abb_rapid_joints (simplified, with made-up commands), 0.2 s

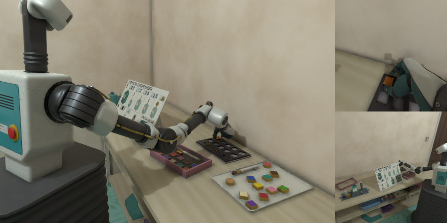R joints 57 14 51 21 -55 32, 754 -333 30, 30 46 -84, 85 -53 1, 20, tips 15 22 124, 15 71 125, 6 45 63, -10 42 56, -22 41 51. Torso joints 256. Base. Camera -386 -730 534, 81 51 -30, 53 -85 1
MoveAbsJ [57.1,14.2,51.2,20.7,-55.0,31.6], v10, fine, tool0;
g_MoveTo 20.5;
Set_thumb [14.5,22.2,124.1];
Set_index [15.2,70.6,125.4];
Set_middle [6.3,44.7,63.0];
Set_ring [-10.1,41.6,56.2];
Set_little [-21.8,41.2,50.8];
Set_torso [255.6];
Set_base [0.0,0.0,0.0];

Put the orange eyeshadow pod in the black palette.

MoveAbsJ [53.9,15.0,59.3,16.5,-59.0,39.2], v200, fine, tool0;
g_MoveTo 23.8;
Set_thumb [13.4,19.1,124.5];
Set_index [15.2,72.5,125.4];
Set_middle [6.3,44.6,69.2];
Set_ring [-10.1,40.0,60.9];
Set_little [-20.8,39.3,55.8];
